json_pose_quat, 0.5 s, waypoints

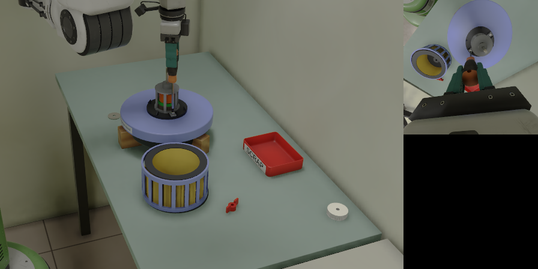R 348 449 282, 1 1 -100, -14 99 0, 30. Base. Camera 760 -981 998, -18 82 -54, 97 24 3
{"arm": {"position": [0.348, 0.449, 0.282], "rotation": [0.007, -0.068, 0.998, 0.002], "gripper": 0.030}, "base": [0.000, 0.000, 0.000]}

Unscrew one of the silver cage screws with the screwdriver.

{"arm": {"position": [0.349, 0.447, 0.279], "rotation": [0.007, -0.600, 0.800, 0.004], "gripper": 0.021}}
